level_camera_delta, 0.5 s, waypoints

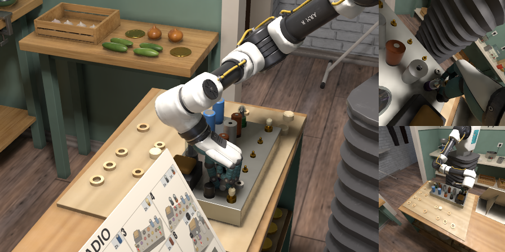R 75 802 1025, -1 100 -7, 99 0 -13, 3, tips 15 33 124, 16 59 126, 6 44 67, -10 40 59, -21 40 54. Base. Camera 882, 0 53 85, 100 0 0

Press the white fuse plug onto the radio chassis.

R500475500500500500497t502515495i503485495m500501496r499502497l500501498 B500500500
